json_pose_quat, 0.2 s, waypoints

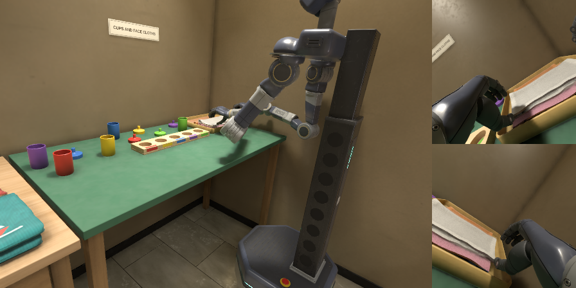R 590 -251 79, 67 5 -74, 74 0 67, 40, tips 15 19 125, 21 75 125, 4 74 125, -13 75 121, -28 77 109. L 579 -25 79, 67 -5 -74, -74 0 -67, 40, tips 15 -19 124, 21 -74 125, 4 -75 125, -13 -75 122, -27 -77 109. Base. Camera -309 1093 417, 58 -74 -33, -77 -63 7
{"right": {"position": [0.590, -0.251, 0.079], "rotation": [0.240, 0.652, 0.666, 0.270], "gripper": 0.040, "thumb": [0.015, 0.019, 0.125], "index": [0.021, 0.075, 0.125], "middle": [0.004, 0.074, 0.125], "ring": [-0.013, 0.075, 0.121], "little": [-0.028, 0.077, 0.109]}, "left": {"position": [0.579, -0.025, 0.079], "rotation": [0.240, -0.654, 0.664, -0.271], "gripper": 0.040, "thumb": [0.015, -0.019, 0.124], "index": [0.021, -0.074, 0.125], "middle": [0.004, -0.075, 0.125], "ring": [-0.013, -0.075, 0.122], "little": [-0.027, -0.077, 0.109]}, "base": [0.000, 0.000, 0.000]}

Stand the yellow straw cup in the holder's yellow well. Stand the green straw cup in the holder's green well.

{"right": {"position": [0.579, -0.250, 0.086], "rotation": [0.228, 0.657, 0.670, 0.259], "index": [0.021, 0.075, 0.126], "ring": [-0.012, 0.075, 0.122], "little": [-0.028, 0.076, 0.109]}, "left": {"position": [0.568, -0.025, 0.085], "rotation": [0.227, -0.659, 0.669, -0.258], "index": [0.021, -0.075, 0.125], "ring": [-0.012, -0.075, 0.122]}}
